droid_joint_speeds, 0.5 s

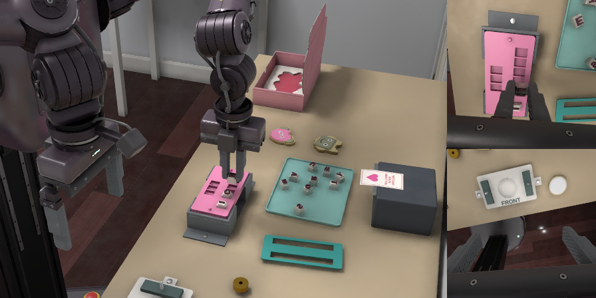R joints -11 132 35 128 -74 43 152, 362 -256 251, 0 0 -100, 0 -100 0, 110. L joints 116 30 -116 116 -69 14 91, 412 101 91, 0 0 -100, 99 13 0, 17. Torso joints 707. Base. Camera 796 -746 795, -35 74 -57, 90 43 0

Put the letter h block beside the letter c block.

[0.01, 0.00, 0.00, 0.00, 0.00, 0.00, 0.00, 0.00, -0.03, -0.01, 0.00, 0.02, 0.02, -0.03, 0.01, 1.00, 0.000, 0.000, 0.000, 0.000]
